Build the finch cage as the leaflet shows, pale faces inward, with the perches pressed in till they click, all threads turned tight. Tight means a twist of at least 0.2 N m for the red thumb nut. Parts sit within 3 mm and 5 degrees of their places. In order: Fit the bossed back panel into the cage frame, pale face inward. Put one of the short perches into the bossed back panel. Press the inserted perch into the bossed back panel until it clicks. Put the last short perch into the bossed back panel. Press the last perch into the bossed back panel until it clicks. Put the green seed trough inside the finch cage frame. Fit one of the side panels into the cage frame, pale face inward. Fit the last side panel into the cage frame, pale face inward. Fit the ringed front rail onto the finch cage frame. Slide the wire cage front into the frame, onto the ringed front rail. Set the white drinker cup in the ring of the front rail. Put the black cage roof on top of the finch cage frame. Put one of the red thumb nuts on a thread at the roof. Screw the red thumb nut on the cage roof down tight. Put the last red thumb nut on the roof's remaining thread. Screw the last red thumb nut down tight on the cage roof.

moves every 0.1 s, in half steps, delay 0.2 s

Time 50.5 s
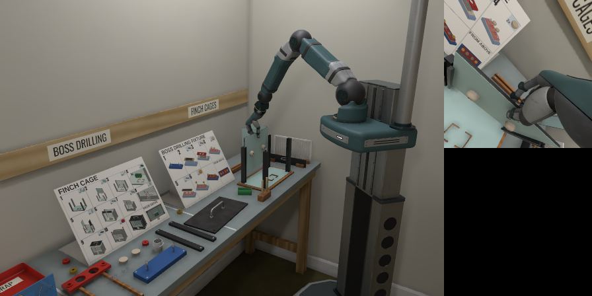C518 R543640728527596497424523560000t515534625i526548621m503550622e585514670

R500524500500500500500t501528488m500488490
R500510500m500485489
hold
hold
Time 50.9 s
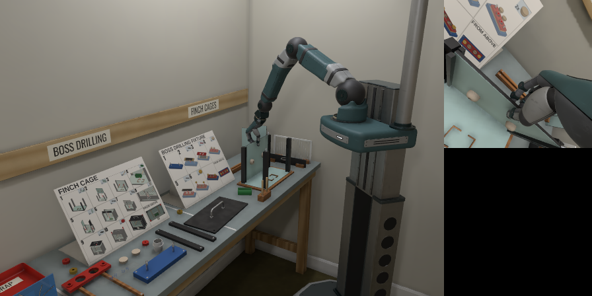C518 R543650728527596497424523560000t515534625i526549621m504551620e583521674

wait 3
R502498502
hold
hold
R502498500
R502500500t502522492i495492496m499497500
Rt501507498i498497499m500499500
Rt500499500i501501500m500501500
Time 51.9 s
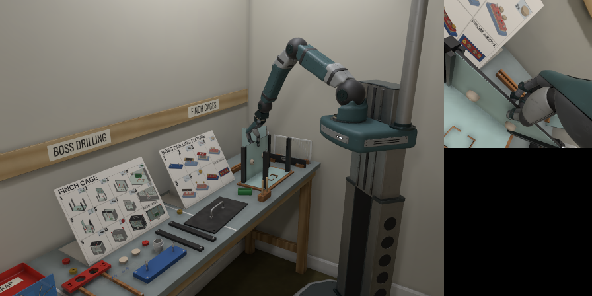C518 R543651728527596497424523560000t515534625i526548621m505550619e583521674

Rt500497500i502503500m501503500
Rt500495500i502505500m501505500
Rt500487499i501518503m500517504
Rt500490499i499518503m499515504
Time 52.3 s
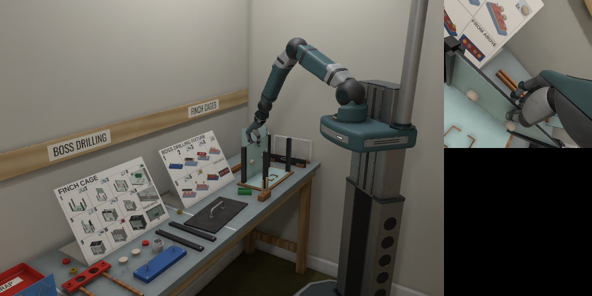C518 R543651728527596497424523560005t515531625i527551621m505552619e583521674

Rt500494500i497513503m499512504
Rt500499500i495506501m499506502
R500494500t500501500i496503501m499504502
R500468500i496502500
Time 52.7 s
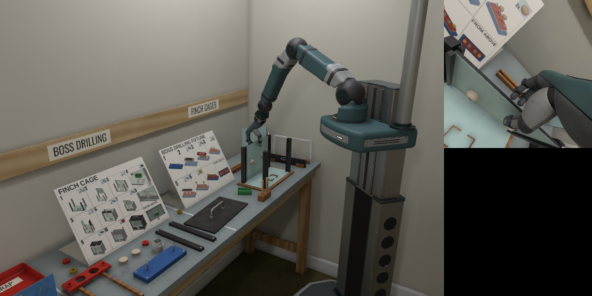C518 R543651728527596497424523560033t515521624i526569625m505568624e583521674

R500440496
R502422480502500502500
R502422460505500507500
R505440432507498509500
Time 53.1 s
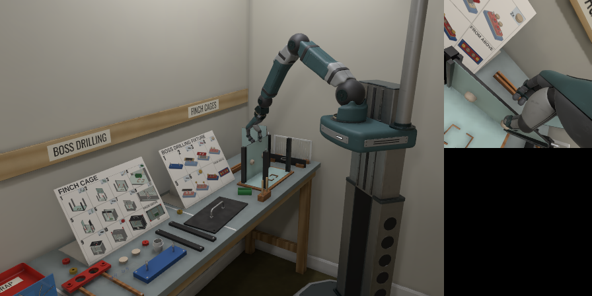C518 R543642728527596497424523560034t515522624i521571625m504571625e585516672

R509460408509498513500
R513472397511498515500
R511474393510498517500
R511476393508496517500
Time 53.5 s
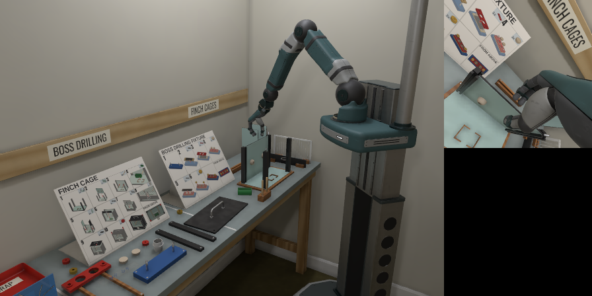C518 R544631712519598504422513561034t515522624i521571625m504571625e589502661

R511480395506496517500
R511498395504496519500
R509518396504496519500
R508544406502494518500
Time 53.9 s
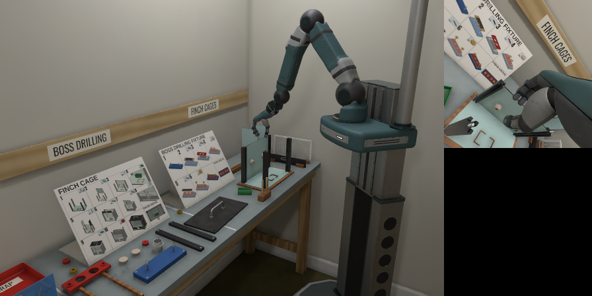C518 R546626690505599511419498559034t515522624i521571625m504571625e592493649

R506566418500494516500
R505584434501496514500
R504592446499496512500
R505596454499496510500
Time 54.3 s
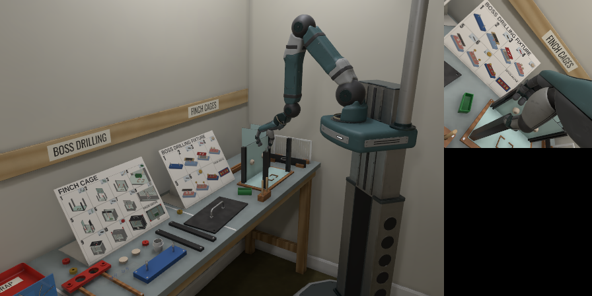C518 R548636672492599513418487556034t515522624i521571625m504571625e584498649

R504596458499496510500
R503584466499498508500
R503564474499498506500
R502536484500498504500
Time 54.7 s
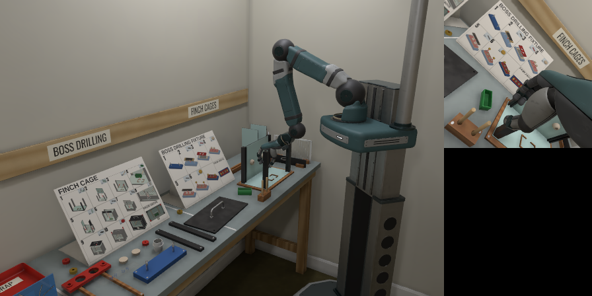C518 R549656663485598512418481554034t515522624i521571625m504571625e565522657

hold
R500502498
hold
Rt500491500i500492500m500492500
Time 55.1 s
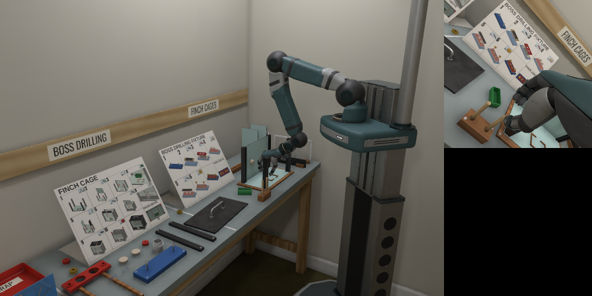C518 R549663660483598512418479553034t515522624i521571625m504571625e559534658

Ri501489501m500487501
Ri500489501m500487500
Ri500490500m500491499
hold
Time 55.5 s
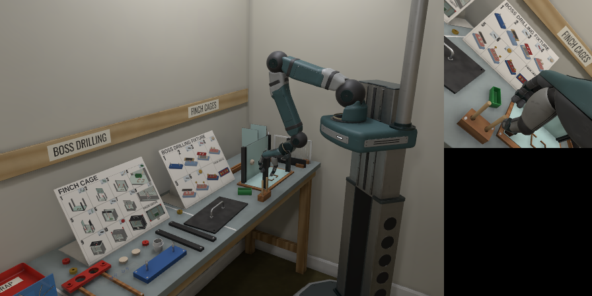C518 R549663660483598512418479553033t515515624i522563626m504562626e559534658

hold
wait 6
R498500500
hold
hold
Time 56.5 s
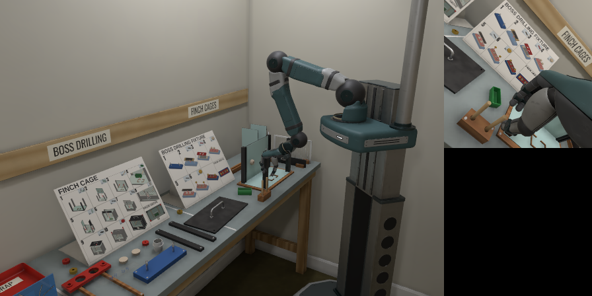C518 R549663660483598511418479553027t515513624i521555626m504556625e559534658

hold
R500518500
R502536502500502502500
R500542502
R500538500500500500500
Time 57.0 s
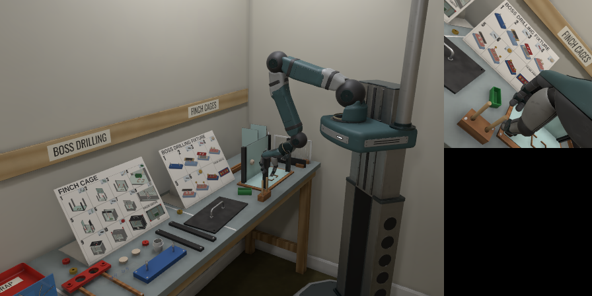C518 R549664660483598511418479553027t515513624i521555626m504556625e559535658

R504530496
R509522495
R509512495
hold
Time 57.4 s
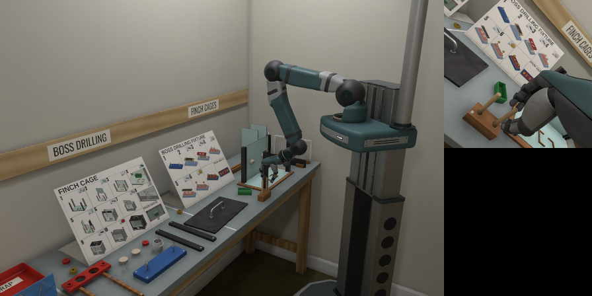C518 R549672660482598511418479554027t515513624i521555626m504556625e557545659

hold
R500500500
Rt500514500
Rt499521501
Rt499520501
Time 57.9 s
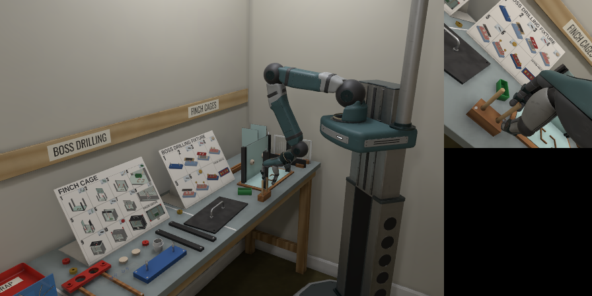C518 R550674659482598511418479554027t515513624i521555626m504556625e557547660

Rt500515500
Rt501509499
hold
Rt501505499
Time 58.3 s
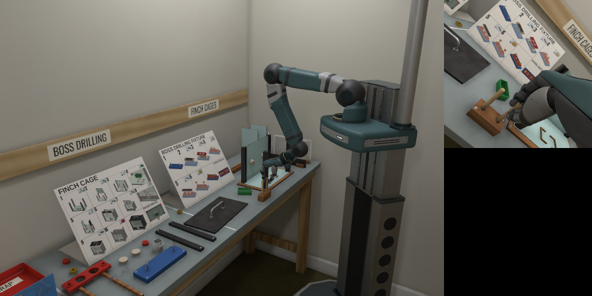C518 R550674659482598511418479554006t514534625i521555626m504556625e557547660

Rt501506498
Rt501507498i499500499
Rt500507498i499499499
Ri499498498m501498500
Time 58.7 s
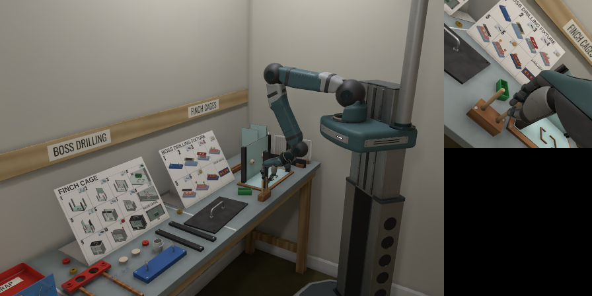C518 R550674659482598511418479554002t515539625i521556626m504556625e557547660

Rt499504498i500497499m501497500
Rt499502499i500495499m501496500
R500496500
R500476500
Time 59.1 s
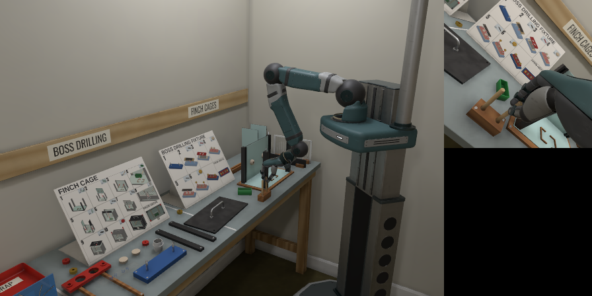C518 R550674659482598511418479554001t515541624i521557625m504557626e557547660

R502456498498500498500
R510450499485506488500
R520456498472514477500
R530470499459524466500
